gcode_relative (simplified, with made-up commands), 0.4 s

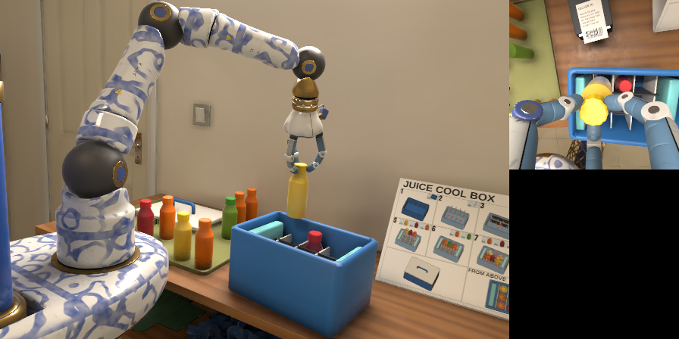R 487 -216 311, 24 10 -97, -57 -79 -22, 28, tips 0 -23 145, 18 11 145, -18 11 144. Base. Camera -398 -620 493, 84 51 -20, 53 -85 6

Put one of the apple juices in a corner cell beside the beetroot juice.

G91 G1 X1.8 Y-1.5 Z-48.6 A-0.7 B1.5 C0.0 S13.0
M100 (index) 0.8 -1.1 0.0
M100 (middle) 1.1 0.0 0.0
